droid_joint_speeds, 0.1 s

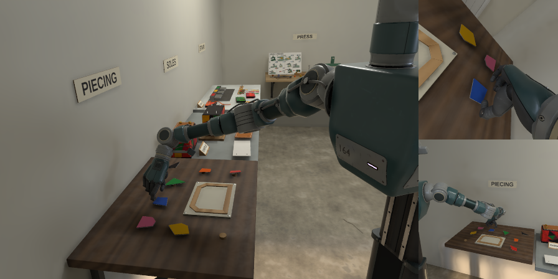R joints 22 61 -23 51 108 -68 -103, 483 -526 858, 16 -8 -98, 47 88 1, 33, tips 15 14 109, 15 80 110, 6 43 75, -10 40 67, -22 39 60. Torso joints 793. Base. Camera 503 441 1446, -21 -91 -36, -97 24 -4

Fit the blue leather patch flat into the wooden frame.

[0.02, -0.13, -0.01, -0.21, -0.03, 0.01, -0.18, 0.66, 0.000, 0.000, 0.000, 0.000, 0.000, 0.000, 0.000, 0.000, 0.000, 0.000, 0.000, 0.000, 0.000, 0.000, 0.000, -0.001, 0.000, 0.000, 0.00]
